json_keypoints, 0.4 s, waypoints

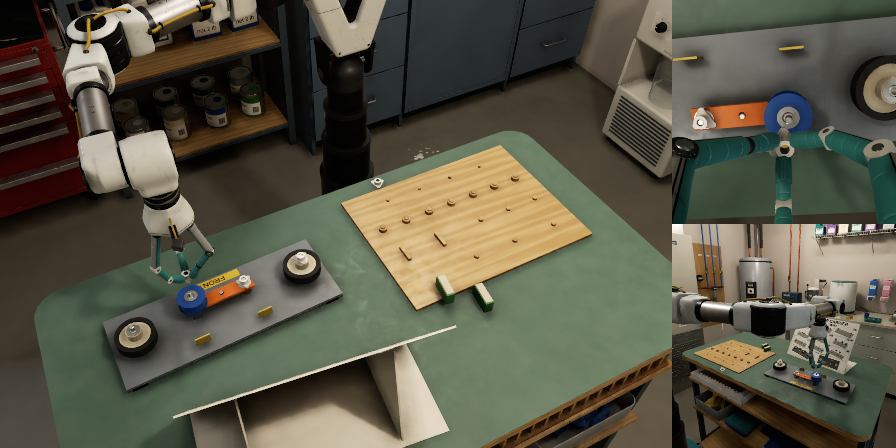R 470 -582 120, -1 1 -100, -55 -83 0, 11, tips 0 -11 199, 10 6 199, -12 6 199. Base. Camera 1289 -651 1066, -62 29 -73, 45 89 -2
{"arm": {"points": [472.1, -583.2, 239.8, 478.9, -569.6, 119.8, 461.9, -595.4, 119.8], "thumb": [0.0, -10.7, 198.5], "index": [9.8, 6.4, 198.7], "middle": [-11.5, 6.3, 198.9]}, "base": [0.0, 0.0, 0.000]}

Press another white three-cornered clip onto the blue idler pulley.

{"arm": {"points": [472.9, -586.8, 240.3, 477.2, -578.5, 120.2, 466.2, -595.2, 120.3], "thumb": [0.0, -0.9, 195.2], "index": [-3.9, 0.7, 193.7], "middle": [3.8, -2.5, 192.9]}, "base": [0.0, -0.2, 0.000]}
